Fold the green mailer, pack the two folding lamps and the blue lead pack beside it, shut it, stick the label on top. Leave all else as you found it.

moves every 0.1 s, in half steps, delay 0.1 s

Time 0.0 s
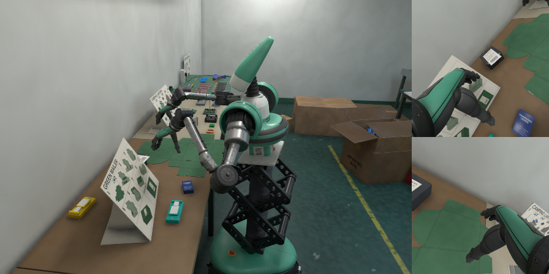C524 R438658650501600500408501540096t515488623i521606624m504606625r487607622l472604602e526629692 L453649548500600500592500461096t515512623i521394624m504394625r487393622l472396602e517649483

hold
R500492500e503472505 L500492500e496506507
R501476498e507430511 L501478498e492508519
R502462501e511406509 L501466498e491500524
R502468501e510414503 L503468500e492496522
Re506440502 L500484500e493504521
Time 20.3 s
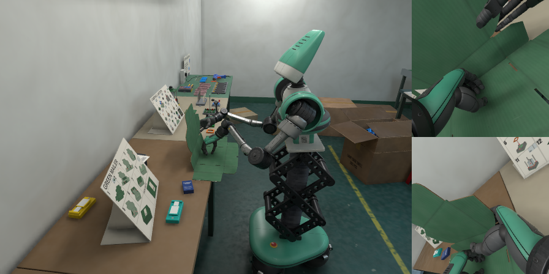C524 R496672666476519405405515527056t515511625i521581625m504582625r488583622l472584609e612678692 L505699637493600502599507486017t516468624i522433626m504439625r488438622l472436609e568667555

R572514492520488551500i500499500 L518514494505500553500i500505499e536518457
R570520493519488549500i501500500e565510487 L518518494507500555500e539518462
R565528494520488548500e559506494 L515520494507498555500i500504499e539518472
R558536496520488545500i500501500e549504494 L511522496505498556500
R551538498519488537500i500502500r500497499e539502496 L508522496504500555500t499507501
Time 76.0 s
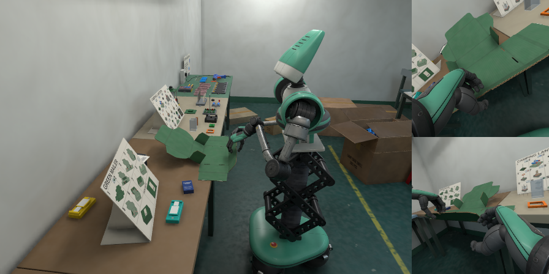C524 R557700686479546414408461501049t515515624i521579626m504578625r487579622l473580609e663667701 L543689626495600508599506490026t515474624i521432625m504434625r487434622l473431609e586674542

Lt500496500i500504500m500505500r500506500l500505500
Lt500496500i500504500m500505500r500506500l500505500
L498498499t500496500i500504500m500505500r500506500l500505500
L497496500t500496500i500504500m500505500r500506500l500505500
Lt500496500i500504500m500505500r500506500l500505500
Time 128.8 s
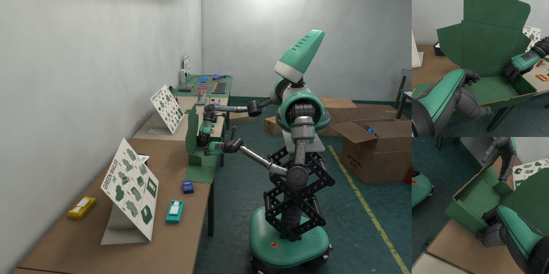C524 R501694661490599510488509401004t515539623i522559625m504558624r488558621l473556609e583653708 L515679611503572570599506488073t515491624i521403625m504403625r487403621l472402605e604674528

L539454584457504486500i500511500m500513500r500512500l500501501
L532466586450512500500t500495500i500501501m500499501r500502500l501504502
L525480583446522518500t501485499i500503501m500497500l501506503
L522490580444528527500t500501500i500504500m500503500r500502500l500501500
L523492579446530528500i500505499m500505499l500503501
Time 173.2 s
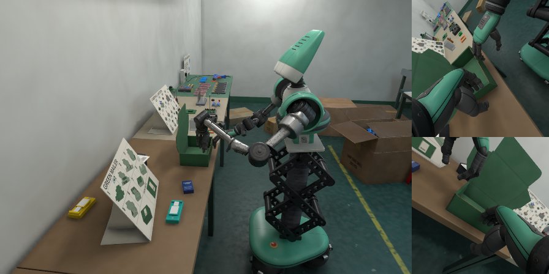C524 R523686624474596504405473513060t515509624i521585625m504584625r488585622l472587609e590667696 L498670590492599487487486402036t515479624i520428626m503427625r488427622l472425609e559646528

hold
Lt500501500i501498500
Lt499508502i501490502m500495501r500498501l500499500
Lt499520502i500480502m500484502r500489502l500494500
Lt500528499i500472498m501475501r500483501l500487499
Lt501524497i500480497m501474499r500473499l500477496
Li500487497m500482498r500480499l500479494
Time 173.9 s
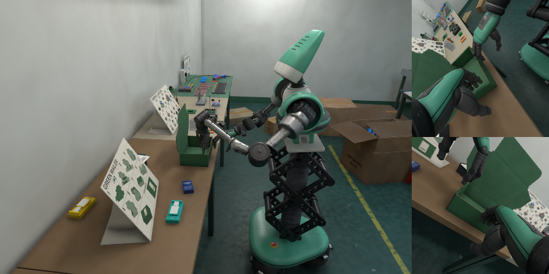C524 R523686624474596504405473513060t515509624i521585625m504584625r488585622l472587609e590667696 L498670590492599487487486402082t515502625i521403626m504407627r487413623l472415609e559646528

Lr500487498
Lr500493499l500494497
Lt500501500
L497500485499492502500t500492501i500504501m500504500r500504500l500505502
L482504441501470506500i500509501m500509500r500512500l500504502
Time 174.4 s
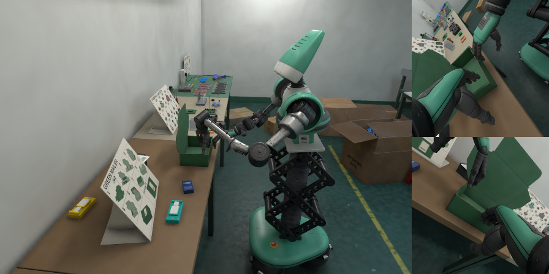C524 R523686624474596504405473513060t515509624i521585625m504584625r488585622l472587609e590667696 L497670590492599487487486402096t515512623i521395625m504394625r487393622l472397603e559646528

L468506398501448508500t500492502i500507501m500501500r500507500
L460508376501438508500t500492502i500503500m500501500r500503500l499498499
L458506375501436508500t500501500i500498499m500503500r500502500l500501500
L458506378501438508500t500501499i500502499r500503500
L459506380501438508500m500505500
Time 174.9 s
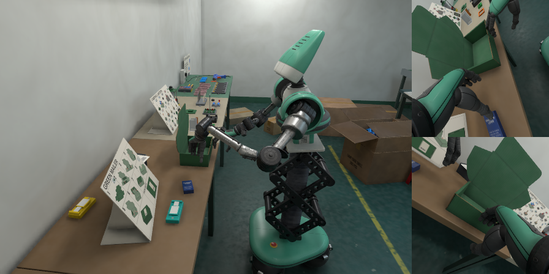C524 R523686624474596504405473513060t515509624i521585625m504584625r488585622l472587609e590667696 L488671562492598484535488407085t516502626i521403626m504401625r487404622l473407608e571645513

L459508380501438508500t499500499m500504500l499497499e535482461
L458508378500438510500t500497500i500503500m500501500
L458508375500438510500t500485501i500508501m500504500
L457506376500436510500t500498500i500499500m500501500
L458508378501436508500i500497500
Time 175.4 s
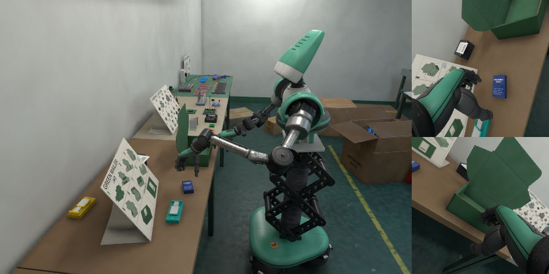C524 R523686624474596504405473513060t515509624i521585625m504584625r488585622l472587609e590667696 L477674530495598481580493441071t515495625i521411626m504406625r487405622l472405607e577641506

L458508378501438508500
L458508378500438510500
L461506393498444509500
L477502437499466504500
hold
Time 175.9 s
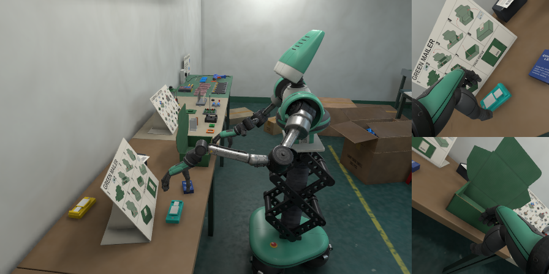C524 R523686624474596504405473513060t515509624i521585625m504584625r488585622l472587609e590667696 L467675500498598480599500489078t515500625i521406626m504406625r487405622l472405607e574640507

hold
hold
hold
hold
L499502502
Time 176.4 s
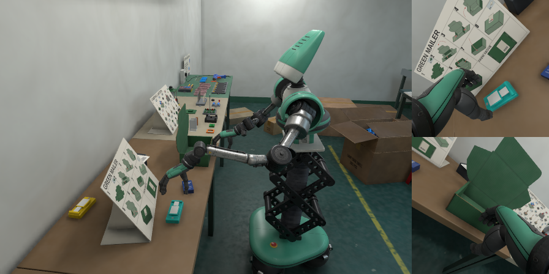C524 R523686624474596504405473513060t515509624i521585625m504584625r488585622l472587609e590667696 L466675500498598480600500491078t515500625i521406626m504406625r487405622l472405607e574640507

hold
hold
hold
L499526502
L499552502
L500568503
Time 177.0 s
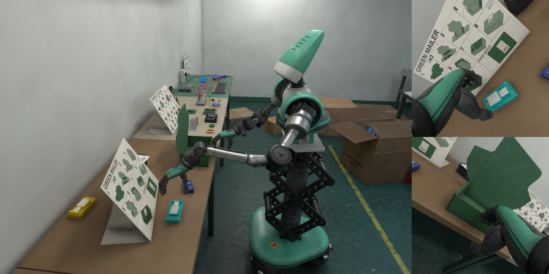C524 R523686624474596504405473513060t515509624i521585625m504584625r488585622l472587609e590667696 L466679500498598480600500491078t515500625i521406626m504406625r487405622l472405607e574642508

L499564502
L499562502
L500556500499498502500
L500546500
L500536500
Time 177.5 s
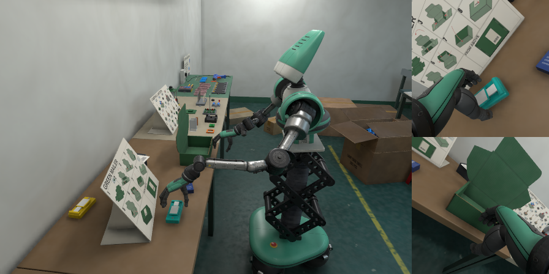C524 R523686624474596504405473513060t515509624i521585625m504584625r488585622l472587609e590667696 L466695500498598479600500491078t515500625i521406626m504406625r487405622l472405607e575646511

L500520500
hold
hold
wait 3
L501498498
hold
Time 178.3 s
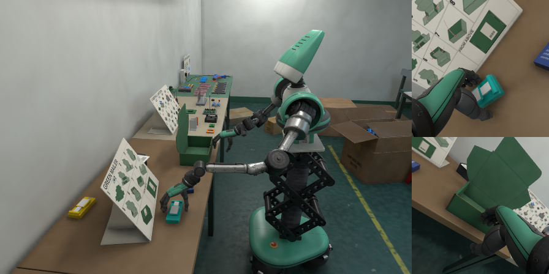C524 R523686624474596504405473513060t515509624i521585625m504584625r488585622l472587609e590667696 L466699500498598479600500491078t515500625i521406626m504406625r487405622l472405607e575647512

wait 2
Lt500496500i500504500m500505500r500505500l500504502
hold
Lt500496500i500504500m500505500r500505500l500504501
Lt500496500i500504500m500505500r500505500l500505501
Lt500496500i500504500m500505500r500505500l500507501
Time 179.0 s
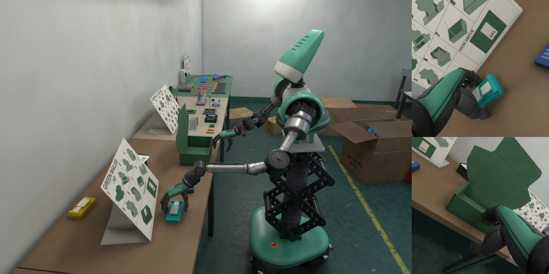C524 R523686624474596504405473513060t515509624i521585625m504584625r488585622l472587609e590667696 L466699500498598479600500491070t515496625i521411625m504412625r488411622l472410609e575647512

Lt500496500i500504500m500505500r500505500l500507500
Lt500496500i500505500m500505500r500505500l500505500
Lt500496500i500505500m500500499r500505500l500504500
Lt500496500i500505500m500499500r500505500l500506500
Lt500496500i500505500r500505500
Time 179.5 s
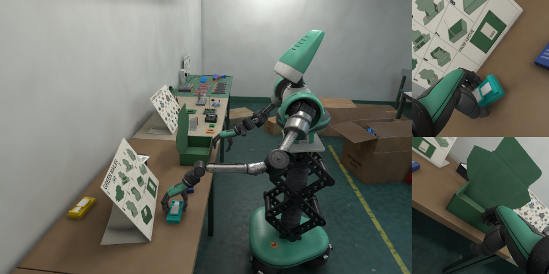C524 R523686624474596504405473513060t515509624i521585625m504584625r488585622l472587609e590667696 L466699500498598479600500491058t515490625i521418625m504416625r488419622l472419609e575647512

Lt500499500i500501500m500501500r500503500l501500500
Lt500489499i500504499m500504499r500501500l500497500
Lt501479497i500509499m500506499r500502499
Lt501473495i500513498m500507499r500503499l500499500
hold
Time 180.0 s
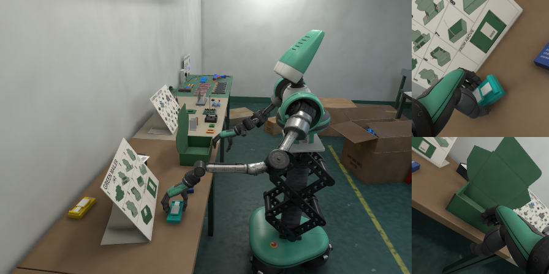C524 R523686624474596504405473513060t515509624i521585625m504584625r488585622l472587609e590667696 L466699500498598479600500491053t516487624i521419625m504418625r487420621l472420609e575647512

Lt501473495i500516498m500508499l500503500
Lt501474495i500517498
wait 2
R501486521500498497500 L502474501
R504472542501496496500e504482539 L502448501
R504464555501496496500e506478549 L500420500
R505464553500496497500e510478547 L502404501
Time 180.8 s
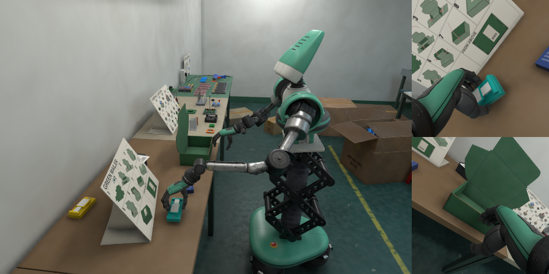C524 R523683629475597503404475512060t515509624i521585625m504584625r488585622l472587609e591664703 L466692500498598479600500492053t516487624i521419625m504419625r487422621l472423609e575644510

R505464553500496497500e511480546 L502394501
R505464553501496496500 L502398510500504500500
R502466554501496496500 L517434555501522498500t501474495r500503500
R502466554501496496500 L530470605500542500500
R505466553501496496500 L540496634500554500500
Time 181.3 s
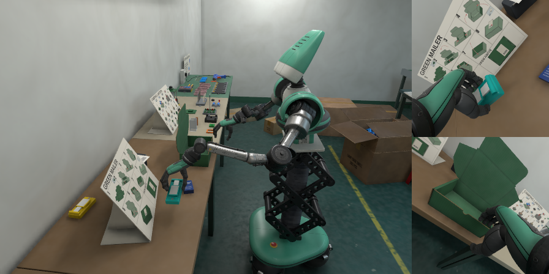C524 R524674643478598503403478508060t515509624i521585625m504584625r488585622l472587609e595658714 L468671507496598480598500482052t515486624i522419625m504419625r487425621l472423609e576640506

R505466553501496496500 L540500640500556500500r500502500
R504466552501496496500 L540500640501556498500
R504466552501496496500 L540500640501556498500
R502466554501494496500e523460545 L540500640501558498500
R502468554499494494500 L540500640501558498500
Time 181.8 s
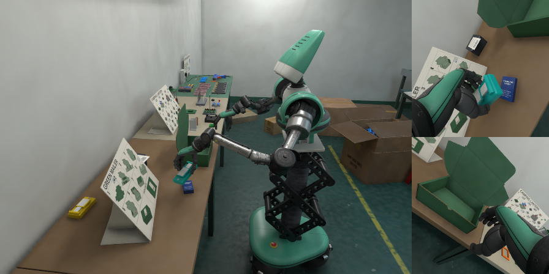C524 R526665657482598503402482504060t515509624i521585625m504584625r488585622l472587609e600650725 L478670543487598483578500437051t514486624i522419626m503421625r487427621l472423609e578644507

R497476557500488487500 L540500640501556498500
R494486560502482481500 L540500640500556500500
R492490560502478478500 L538498640502556501500
R492492560502476478500 L537498637503556500500
R492490560501476480500 L537498637501556498500t503475495i498518497m501505499
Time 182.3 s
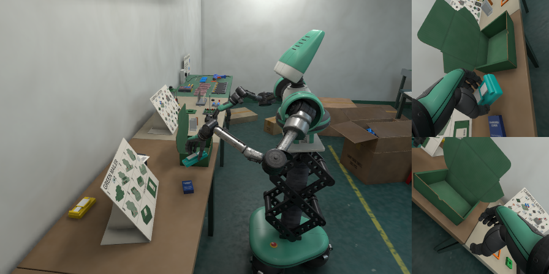C524 R525661672496600502401496490060t515509624i521585625m504584625r488585622l472587609e606640734 L489670579480598492537500407051t514486624i522419626m503421625r487427621l472423609e570649518

R492490560501478480500 L537498637501556498500
R492490560502478478500 L539498638500556500500
R491492555502478478500 L536498629500552500500
R495494535 L523496582502532501500
L510498529503512500500
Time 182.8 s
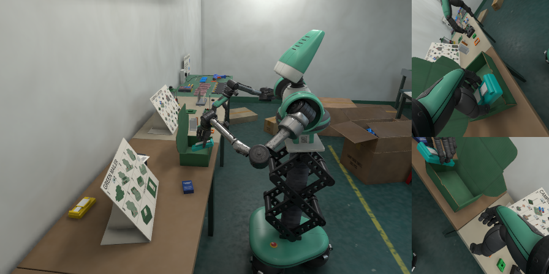C524 R524659687514599504406514470060t515509624i521585625m504584625r488585622l472587609e606635736 L498670614479598501490499401051t515485624i522418626m504421625r487427621l472423609e558651536

L501498498
hold
hold
hold
R500500503500498500500
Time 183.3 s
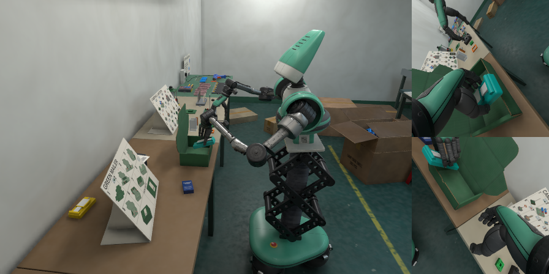C524 R524658687514599504406515470060t515509624i521585625m504584625r488585622l472587609e606635736 L499670615480598503488500401051t515485624i522418626m504421625r487427621l472423609e558651536

L500500500
R501498498500500500500
hold
hold
hold
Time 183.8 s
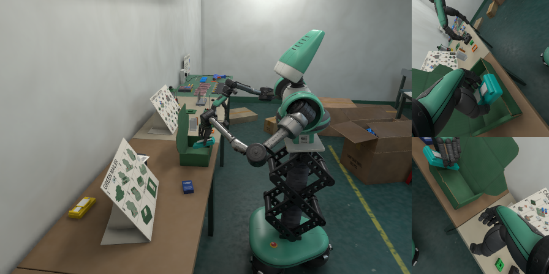C524 R524658687514599504406515469060t515509624i521585625m504584625r488585622l472587609e606635736 L499670615480598503488500401051t515485624i522418626m504421625r487427621l472423609e558651536

L477508502501500511500
L455520504502500523500
R500500500 L452534505503500528500
L465542502502500525500
L482554500502500520500
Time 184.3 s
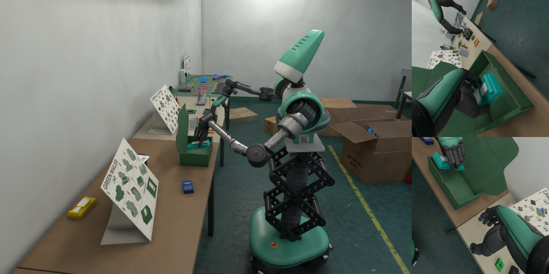C524 R524658687514599504406515469060t515509624i521585625m504584625r488585622l472587609e606635736 L489676616464593504488500401051t515485624i522418626m504421625r487427621l472423609e560653536

L493560499503500515500
L500560500502500510500
L500552500501500506500
L500544500
L502538501500500503500
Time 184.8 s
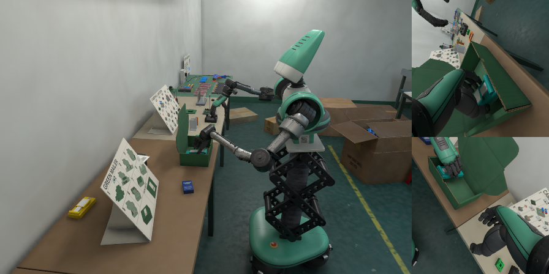C524 R524658687514599504406515469060t515509624i521585625m504584625r488585622l472587609e606635736 L488691616456590505488500401051t515485624i522418626m504421625r487427621l472423609e565658536

L502532501
L500522500
L500510500
hold
L503500500
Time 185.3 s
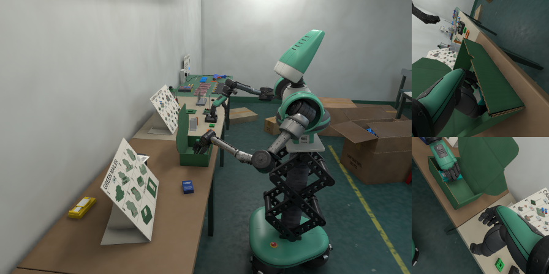C524 R524658687514599504406515469060t515509624i521585625m504584625r488585622l472587609e606635736 L488696616456589506488500401051t516486624i522419626m504421624r487427621l472423609e566660536

hold
Lt502481497i498514498m501504500
Lt501493500i499505500m500501500
Lt500501500i500499500m500499500r500499500l500499500
Lt500501500i500499500r500498500l500498500
Lt500502500i500499500m500497500r500497500l500497500
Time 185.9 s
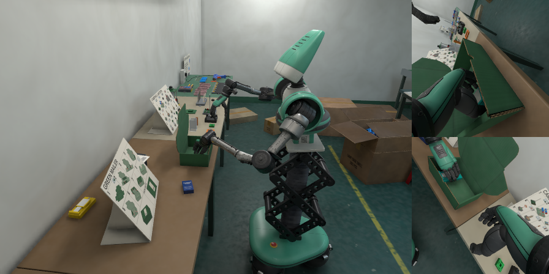C524 R524658687514599504406515469060t515509624i521585625m504584625r488585622l472587609e606635736 L488696616456589506488500401053t516487625i522417626m503421624r487427621l472422609e567660536

Lt500502500i500498500m500497500r500497500l500497500
L500500500t500503500i500497500r500497500l500497500
Li500498500
Li500501500r500493500l501496500
Lt499501500i500502500m500499501
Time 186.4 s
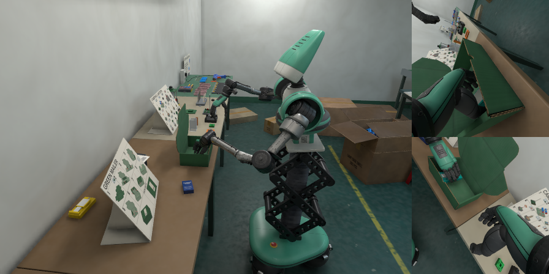C524 R524658687514599504406515469060t515509624i521585625m504584625r488585622l472587609e606635736 L488696616456590506488500401060t516490624i522414626m503418624r487421621l472417609e567660536

L500496500t499500500r500495501l500497500
L500482500
L500466500i499501500r500499500
L500454500500500497500l500499500
L502446501499500494500
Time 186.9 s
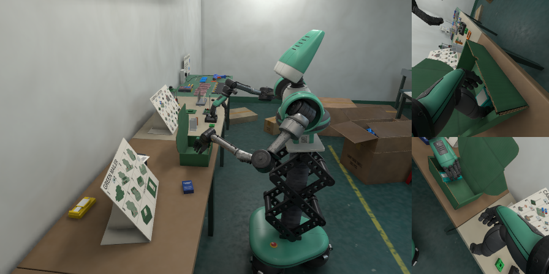C524 R524658687514599504406515469060t515509624i521585625m504584625r488585622l472587609e606635736 L488690616456590506488500401059t515490624i521416626m503417625r487416621l472414609e565658536

L502432504499500489500
L503422505497500485500
L502416507497500485500
L502422504499500486500
L502450504500500490500
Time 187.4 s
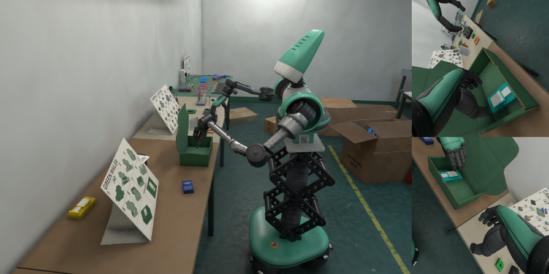C524 R524658687514599504406515469060t515509624i521585625m504584625r488585622l472587609e606635736 L489671617467594504488500401059t515490624i521416626m503417625r487416621l472413609e557651539

hold
hold
hold
L494502466501474498500t500506500i500494500m501494500r500494500l501498500
L488506433503448497500t500507500i500493500m501492500r500492500l501496499
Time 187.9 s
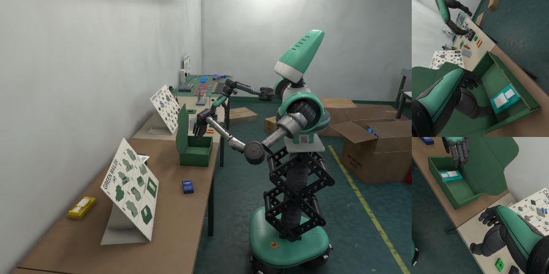C524 R524659688514599504406515469060t515509624i521585625m504584625r488585622l472587609e606635736 L489669616469595502494501400062t515492625i521415626m504415625r487415621l473412609e557650538

L486506416503436497500
L485506418503436497500m500497500l500497499
L485506418503436497500l499499500
L485508420503434497500
L485508420503434497500l500499500
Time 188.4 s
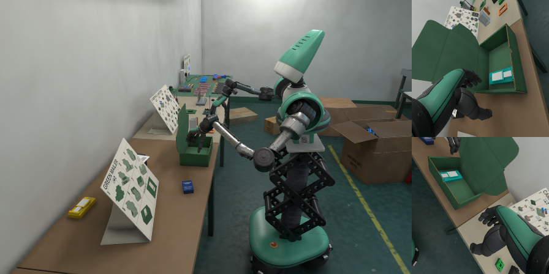C524 R524658687514599504406515469060t515509624i521585625m504584625r488585622l472587609e606635736 L485671593475596488550503414073t515497624i521409626m504409625r487408621l472409608e566652525

L484506419503436497500l500498499
L483506416503436497500
L483508416503436497500
L484508419503434497500
L484506419503434497500
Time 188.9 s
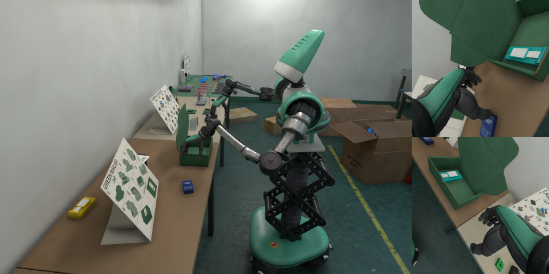C524 R524658687514599504406515469060t515509624i521585625m504584625r488585622l472587609e606635736 L481673571487597480590503456073t515498624i521409626m504409625r487408621l473410609e571653520

L483506416503436497500
L483508416503436497500
L483508416501436496500
L484506422501440496500
L490504450501460498500
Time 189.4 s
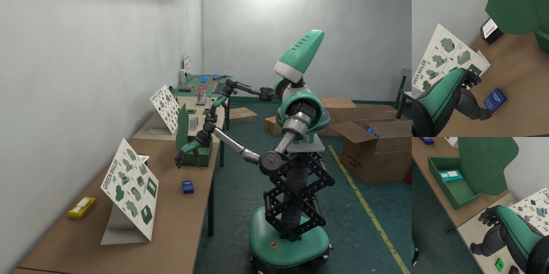C524 R524658687514599504406515469060t515509624i521585625m504584625r488585622l472587609e606635736 L477675550502598479599500511073t515498624i521409626m504409625r487408621l473410609e570653522

hold
hold
hold
hold
L500528500
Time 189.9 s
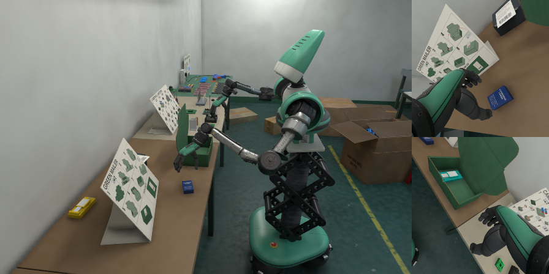C524 R524658687514599504406515469060t515509624i521585625m504584625r488585622l472587609e606635736 L476675548503598480598501518073t515498624i521409626m504409625r487408621l473410609e570653522

L500556497
L500570497
L500566497
L500564500e513510500
L500560500
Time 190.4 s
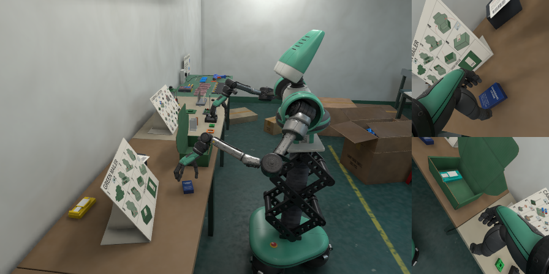C524 R524658687514599504406515469060t515509624i521585625m504584625r488585622l472587609e606635736 L476691547504598480598500518073t515498624i521409626m504409625r487408621l473410609e574657522

L500550500500500500500
L502538501
L500520500
hold
hold
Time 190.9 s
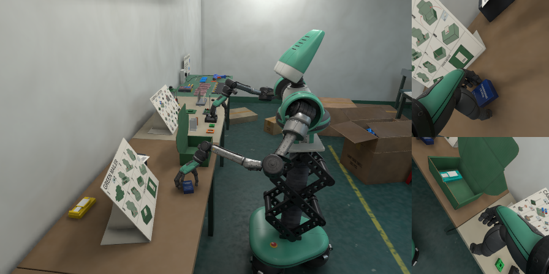C524 R524658687514599504406515469060t515509624i521585625m504584625r488585622l472587609e606635736 L476699547504598480598500518073t515498624i521409626m504409625r487408621l473410609e575659523

hold
hold
hold
L501498498
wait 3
Lt500495500i500503500m500505500r500506500l499504500
Ll499504500
Li500503500m500505500r500506500l499502500
Lt500496500i500503500m500505500r500505500l499498499
